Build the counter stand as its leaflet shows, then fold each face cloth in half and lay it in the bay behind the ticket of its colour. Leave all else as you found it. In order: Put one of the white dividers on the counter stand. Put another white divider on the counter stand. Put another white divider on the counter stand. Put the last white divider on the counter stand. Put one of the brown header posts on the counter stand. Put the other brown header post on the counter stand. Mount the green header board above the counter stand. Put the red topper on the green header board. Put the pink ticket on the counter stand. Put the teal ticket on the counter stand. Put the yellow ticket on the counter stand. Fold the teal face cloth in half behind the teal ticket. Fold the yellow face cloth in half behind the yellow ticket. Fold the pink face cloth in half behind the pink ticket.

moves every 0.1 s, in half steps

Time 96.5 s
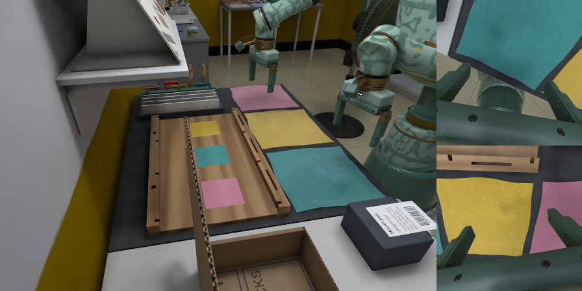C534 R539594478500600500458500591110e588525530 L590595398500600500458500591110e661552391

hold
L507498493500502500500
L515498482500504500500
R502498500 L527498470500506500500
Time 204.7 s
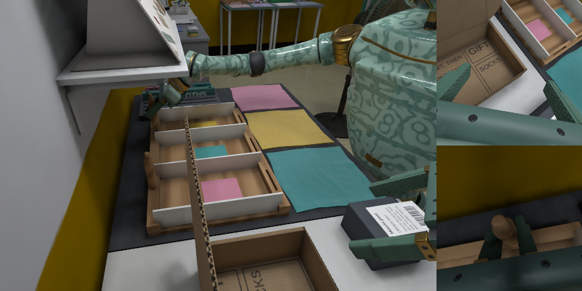C534 R443603444427567488484500599021e536580499 L550570309442571541558500582110e629585299

R488510502
hold
hold
hold
R500500502
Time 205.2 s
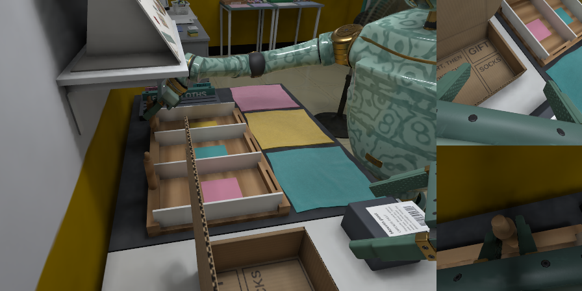C534 R442604444427567488483500599021e536581498 L550570309442571541558500582110e629585299

R500502502
R500504502
R500504502
R502502500
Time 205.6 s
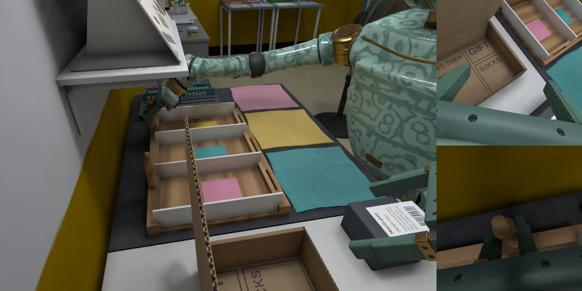C534 R441605444427567488483500599021e536581498 L550570309442571541558500582110e629585299

R502502500
R502502500
R502504500
hold
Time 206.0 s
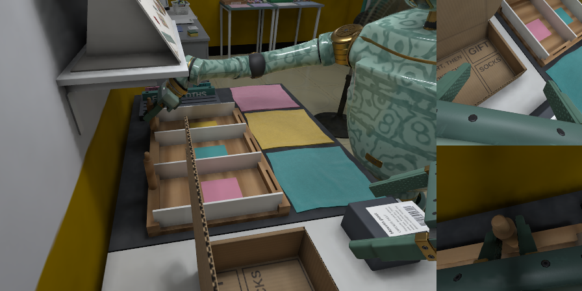C534 R442606444427567488483500599021e536582498 L550570309442571541558500582110e629585299

R500502502
R500502502
R500504500
R500506500
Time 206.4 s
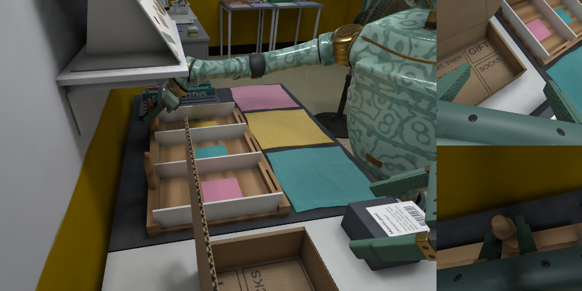C534 R442607444427567488483500599021e536582498 L550570309442571541558500582110e629585299

R500506500
R500506500
R500506500
R500506500
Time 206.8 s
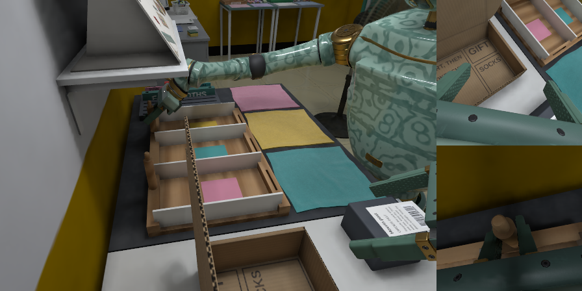C534 R442608444427567488484500599021e536582497 L550570309442571541558500582110e629585299

R502506500
R500506500
hold
R500500500
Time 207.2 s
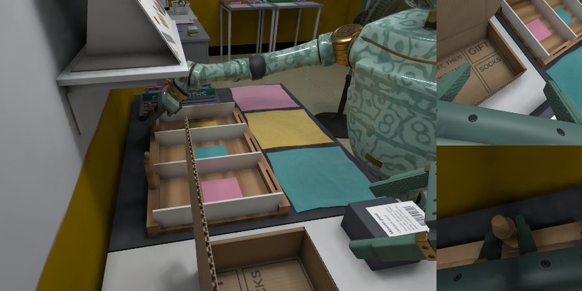C534 R442610444427567488483500599021e536583497 L550570309442571541558500582110e629585299

R502502500
hold
R500502500
R500504500
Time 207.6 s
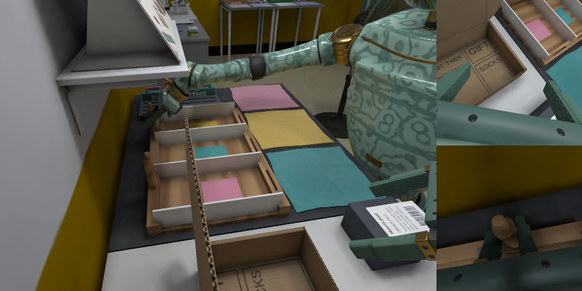C534 R442610444426567488483500599021e537583498 L550570309442571541558500582110e629585299

hold
R500506500
R500508500
R500510502
hold
R500512500
R500514500
R500516500
hold
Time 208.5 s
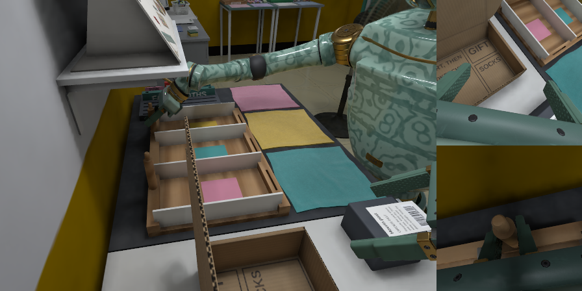C534 R442610444426566487484500599021e537584498 L550570309442570541558500582110e629585299

R500502500
hold
R500502500500500500500
hold
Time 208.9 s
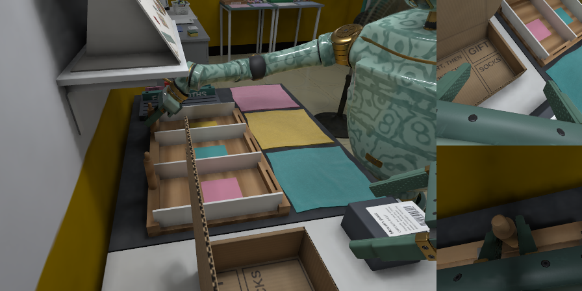C534 R442610444426566488484500599021e537584498 L550570309442571541558500582110e629585299

hold
hold
R500500500
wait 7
R500498500500500500519
hold
hold
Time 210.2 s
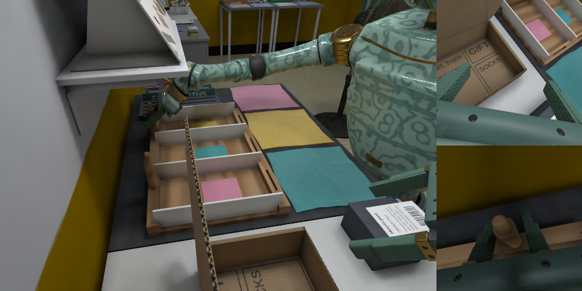C534 R442610444427567488484500599040e536583497 L550570309442571541558500582110e629585299

hold
hold
hold
R512490504
R521480505
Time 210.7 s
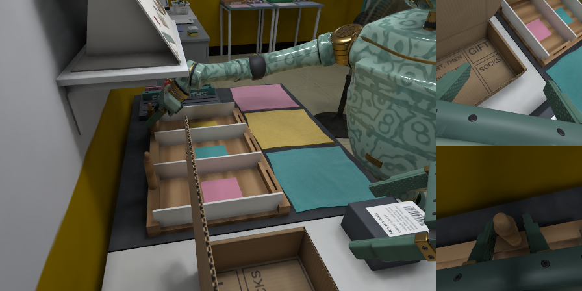C534 R443609444426567488484500599040e537583498 L550570309442571541558500582110e629585299

R531468509
R541462508
R549468510501498496500
R553476508502494490500
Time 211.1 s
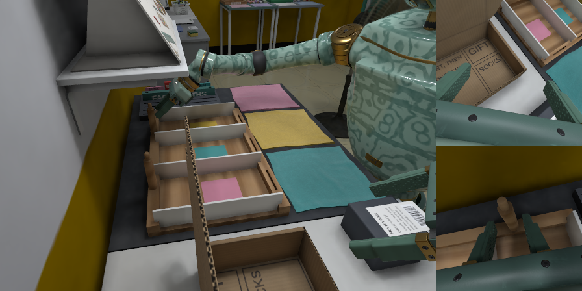C534 R453602446428568487482500598040e539582505 L550570309442571541558500582110e629585299

R556482505504488484500
R558486503505486483500
R558490503505486481500
R559494501505486479503
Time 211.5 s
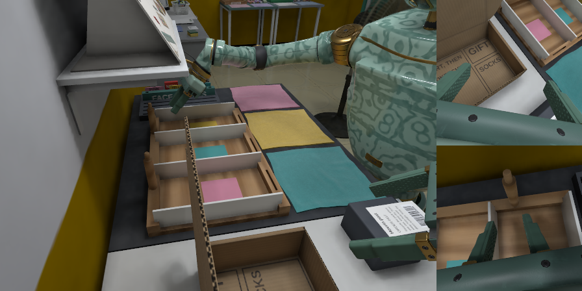C534 R465599446439577483472500596040e540578511 L550570309442571541558500582110e629585299

R557496501507486481500
R553496500507486483500
R543498498504490486500
R529500498502494490500
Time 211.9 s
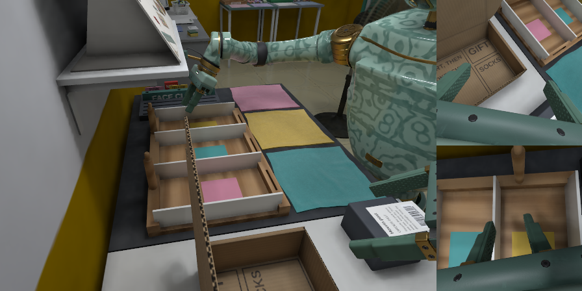C534 R475599446449584481464499593043e541576514 L550570309442571541558500582110e629585299

R514500500501496494500
R506500501501498496500
hold
hold
hold
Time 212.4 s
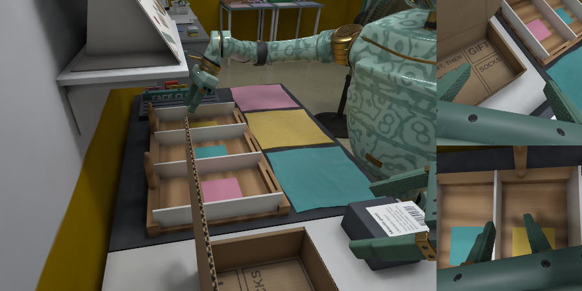C534 R476599446451585480463500593043e541575514 L550570309442571541558500582110e629585299

B499494495
B496482487
B493471479
B491462472
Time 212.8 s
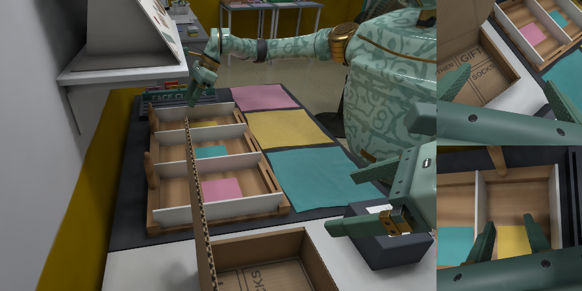C534 R475599460450585482467500594043e543575526 L544570320444570543561500579110e622585307

B489456468
B488453466
B488452465
B488455467
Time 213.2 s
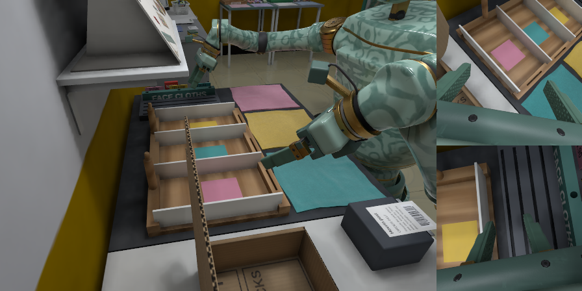C534 R476599500449585487476500597043e550575558 L529570354448571549569500573110e606585333

B490461471
B493470478
B496482487
hold
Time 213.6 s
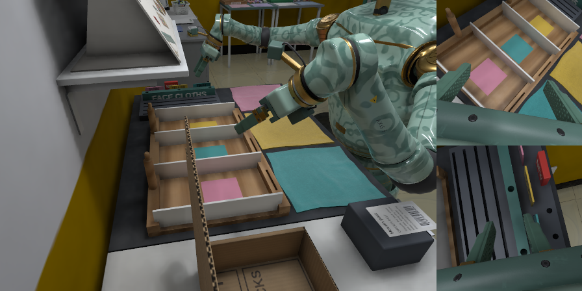C534 R478599526448585490483501599043e556575579 L522570377452571552573500568110e597585350

hold
hold
hold
hold
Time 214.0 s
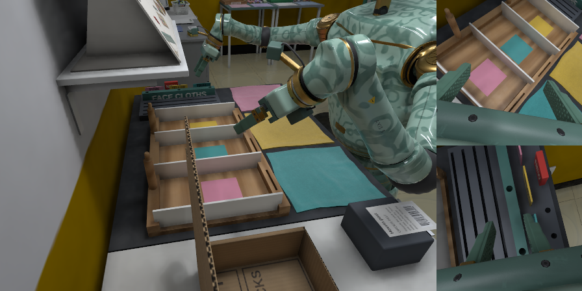C534 R478599526448585491483500599043e556575579 L522570376452571552573500568110e597585350

hold
R498506500500500500497
R494514501
R490524500500500498500
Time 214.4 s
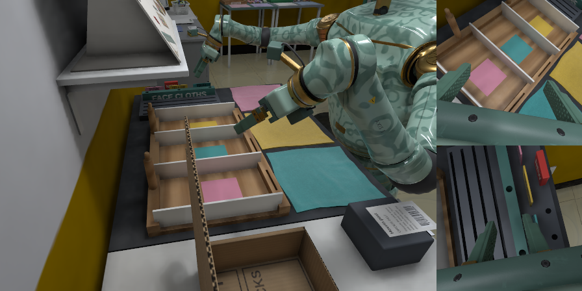C534 R478600526448585491483500599040e556576578 L522570376452571552573500568110e597585350

R488532500501500496495
R488534502
R488532502500500498500
R490526502
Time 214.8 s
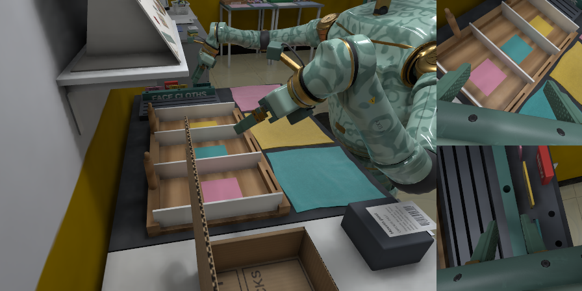C534 R475608526450586491483500599035e555579576 L522570376452571552573500568110e597585350

R494518501
R498508500
R500500500
hold
hold
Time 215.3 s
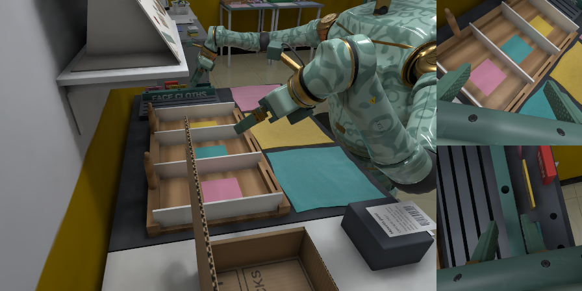C534 R473610526450586491483500599035e555580576 L522570376452571552573500568110e597585350

hold
hold
hold
R502498502
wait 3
R500506500
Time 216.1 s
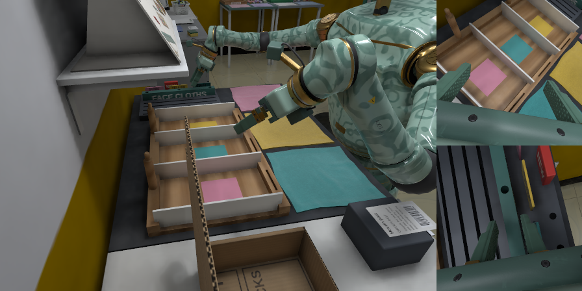C534 R473610527450586491483500599035e555580576 L522570376452571552573500568110e597585350

R498514500
R496522499
R496528499
R496530499502500500500
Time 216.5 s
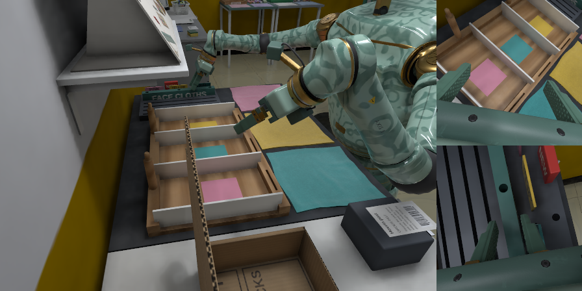C534 R473615526451586491483500599035e555582575 L522570376452571552573500568110e597585350

R496530499
R496524499
R498516500
hold
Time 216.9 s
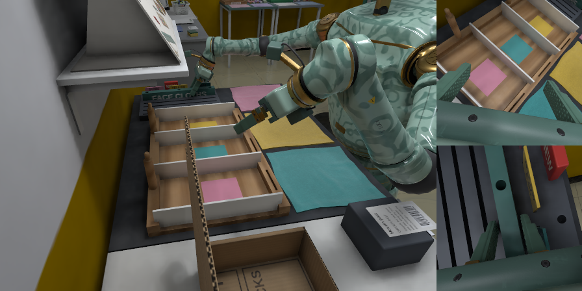C534 R472621526451587492483499599035e556584574 L522570376452571552573500568110e597585350

R500500500
hold
R500498500500500500465
hold
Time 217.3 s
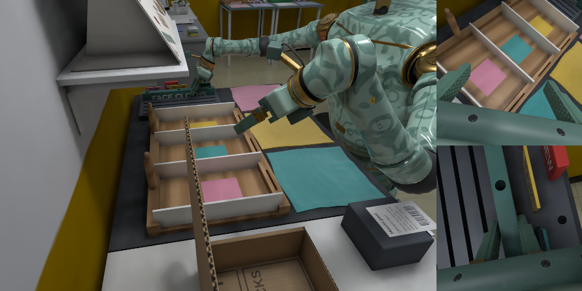C534 R471621526451587492483499599023e555584574 L522570376452571552573500568110e597585350

R502500500
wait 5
R502496498
R502494498
R500488500
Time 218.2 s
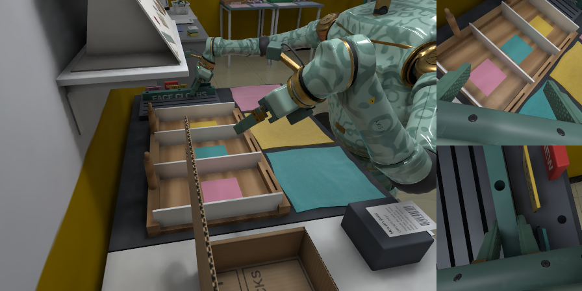C534 R472621526451587492483499599024e555584574 L522570376452571552573500568110e597585350

R500482500
R500480500
R502478500
R502476500
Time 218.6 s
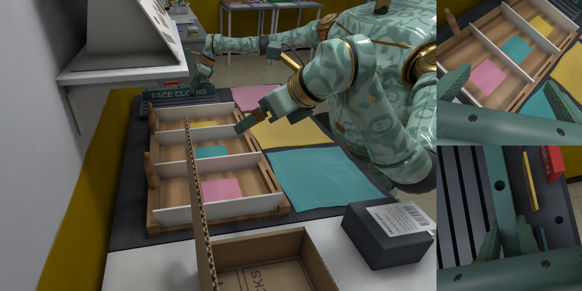C534 R471617526451587492483499599024e555583574 L522570376452571552573500568110e597585350

R502470500
R500464500
R500458500
R500454500
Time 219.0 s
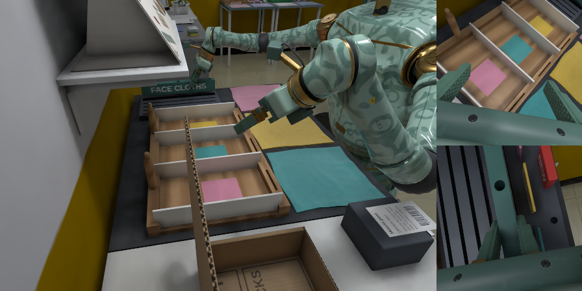C534 R471610526451587492483500599024e554580574 L522570376452571552573500568110e597585350

R502450500
R502452500
R500458500
R500468500
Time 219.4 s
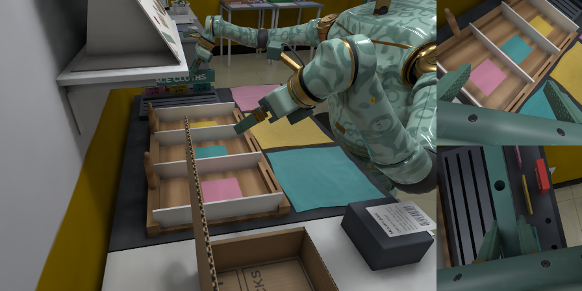C534 R471600526451587492483500599024e552576573 L522570376452571552573500568110e597585350

R502476500
hold
hold
hold
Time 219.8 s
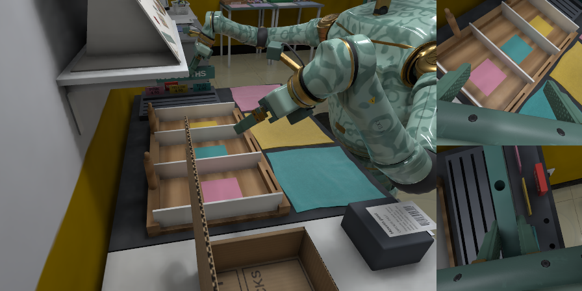C534 R471598526451587492483499599024e551575573 L522570376452571552573500568110e597585350

hold
L498504502496498499500
L491516503488494498500
L485528504480492497500e496498501
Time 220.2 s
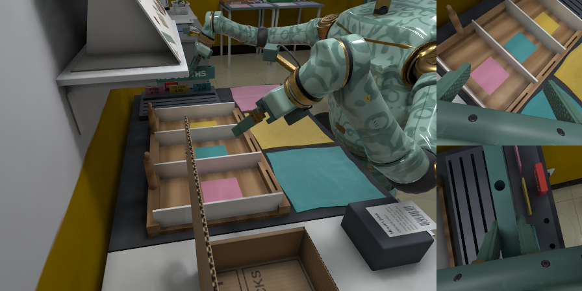C534 R471598526451587492483499599024e551575573 L520573377451574546571504570110e596586351

L479536505472488496500e496496501
L475542502464484498500e493498505
L475544504459484502500e491500507
L473546504453484505500e491498507
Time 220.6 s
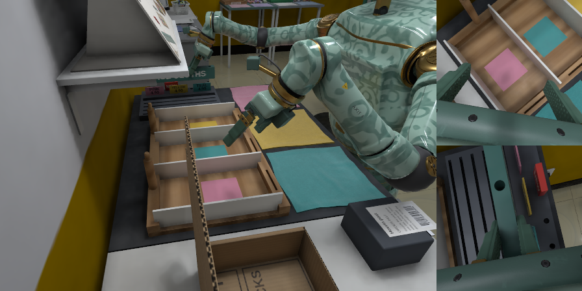C534 R472598526451587492483499599024e551575573 L514583377448584517563524574110e594585351

R500496500 L471542504448484508500e489498506
L473532506445488516500e489498508
L474522512444492522500e491500509
L476512523445496528500e491498509
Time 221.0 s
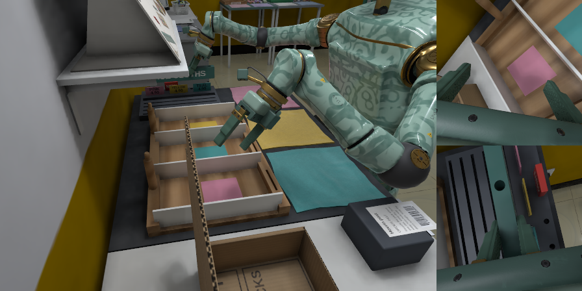C534 R471598526451587492483500599024e551575573 L507590380438575478551560561110e592585353

L481502533446500534500e491500507
L487494547450506537500e491500507
L495488558454514537500e491500507
L504482567460518538500e493500505
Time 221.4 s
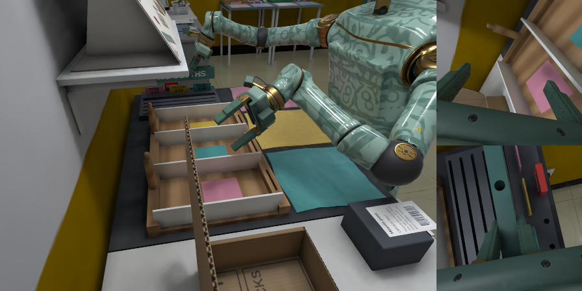C534 R471598526451587492483500599024e551575573 L505589391419543461533590530110e590585355

L511482573466522539500e495500505
L519484574472524536500e497500504
L526484571479524531500e498500502
L528486565484524528500e498500502
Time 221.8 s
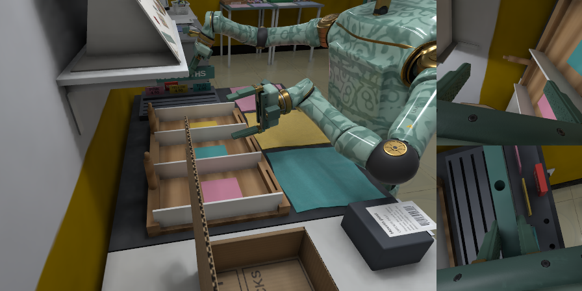C534 R471598526451587492483500599024e551575573 L509586407405512471511599507110e589585356

L528490557486522522500e498498502
L525492546491518517500e498498502
L519494533494512513500e498498502
L513496518497508508500
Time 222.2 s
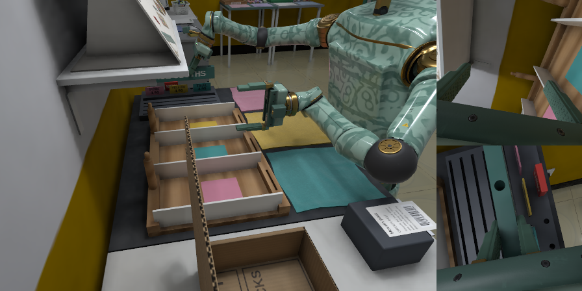C534 R471598526451587492483500599024e551575573 L514584416402499482499600500110e588585357

L505498507
hold
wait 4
L502496500
hold
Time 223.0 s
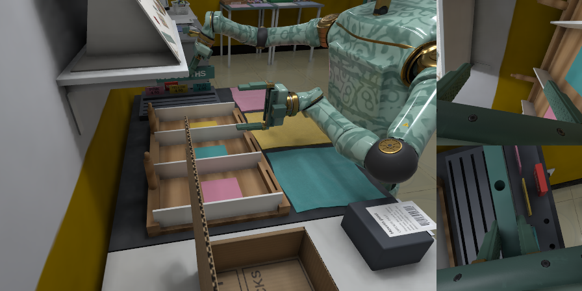C534 R471598526451587492483500599024e551575573 L514584416401499483499600500110e588585357

hold
hold
R504496501500496502500
R506492499500490502500
R508490499500486500500
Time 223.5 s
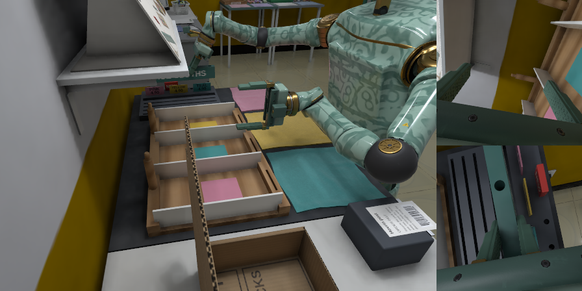C534 R472597526451587490479500598024e552575574 L514584416401499483499600500110e588585357

R508488499500484500500
R510488498500480502500
R511488496500478502500
R511488492500478500500
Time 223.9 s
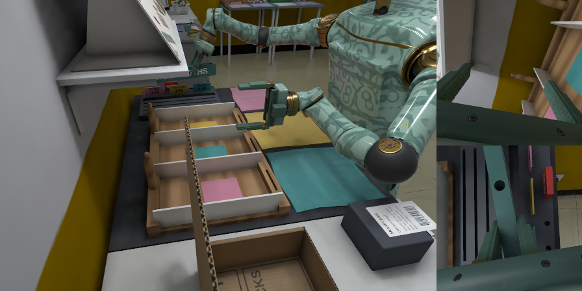C534 R474595525453587483465499594024e553574576 L514584417401499483499600500110e588585357

R512486490500478500500
R512486490500478502500
R512488488500478502500
R512488486498478500500
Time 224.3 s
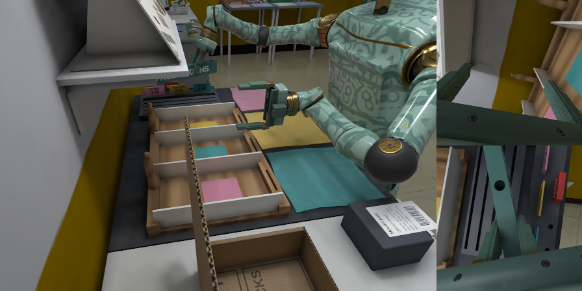C534 R476593523457587475449499586024e553574576 L514584416401499483499600500110e588585357

R512488486498478500500 L502500500
R512488486500478502500
R513490484500478502500
R513490482500478500500 L502498500
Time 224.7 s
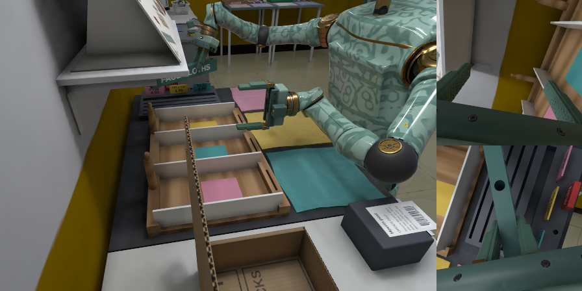C534 R479591519462586467434500576024e553574576 L514584417401499483499600500110e588585357

R513490482500480500500
R511490481500478502500
R511490481500478502500
R511490479498478500500
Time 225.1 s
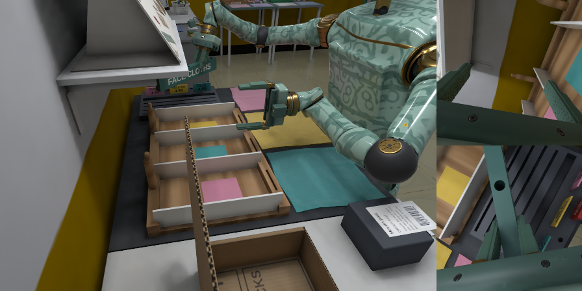C534 R481590515468587462422499563024e552573574 L514584417401499483499600500110e588585357

R512490476498478500500
R514490472500478502500
R515490470500478502500
R515490466498478500500
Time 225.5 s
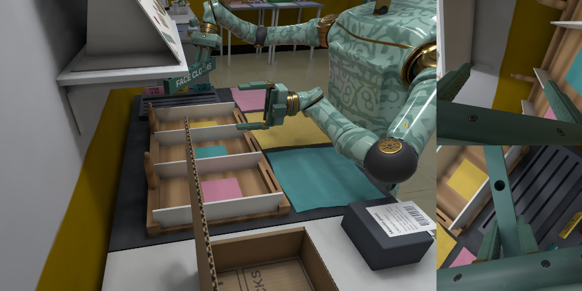C534 R484588509475586456413500549024e549573571 L514584417401499483499600500110e588585357

R514490464500478500500
R514490462500478500500
R516492460500478500500
R517492458498478502500
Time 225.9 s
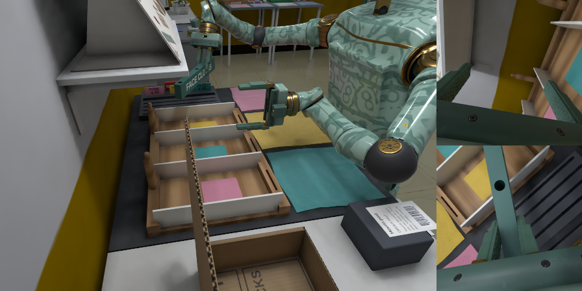C534 R487587501484587453405500533024e546572566 L514584417401499483499600500110e588585357

R517492456498478502500
R517492454498478500500
R517494454500478500500
R515496454500478502500
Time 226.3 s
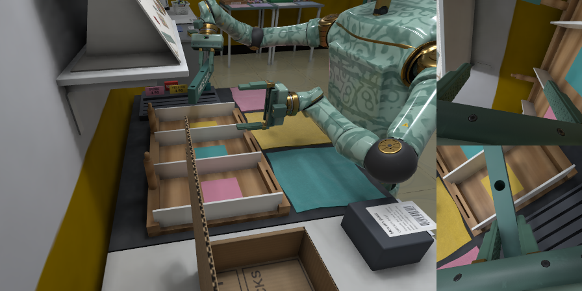C534 R490586490492587451401500515024e543572559 L514584417401499483499600500110e588585357

R515494454498480500500
R517496454498484500500
R516496452500488502500
R514496448500490502500
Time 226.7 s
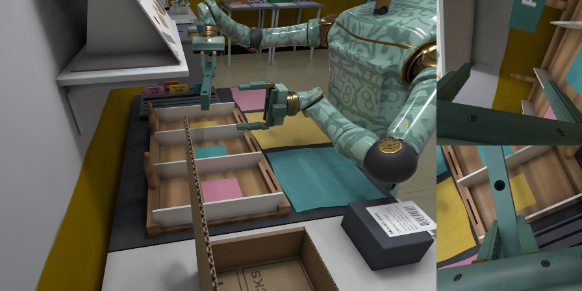C534 R493585480498587450400500502024e540571552 L514584417401499483499600500110e588585357

R514496446498492500500
R515498444498492500500
R513498441500492500500e489504452
R514498437500492500500
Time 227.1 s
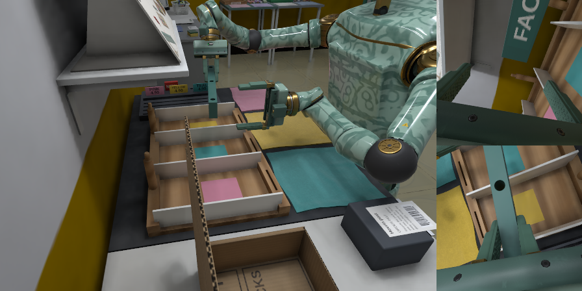C534 R496585467502587450400500496024e537571542 L514584417401499483499600500110e588585357

R514498435498492502500
R514496435498492502500
R512496433498494500500
R513498429498494500500
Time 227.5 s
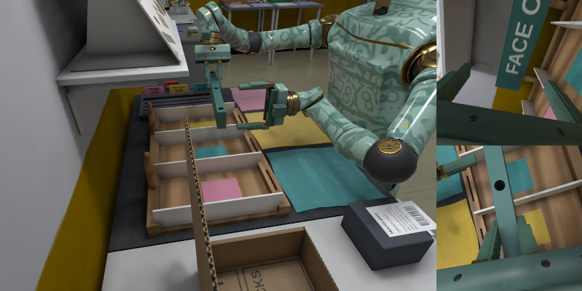C534 R498585452505587450401500490024e535570530 L514584417402499483499600500110e588585357

R513498429500492502500
R513498431500492502500
R512498437498494502500
R510498451498496500500
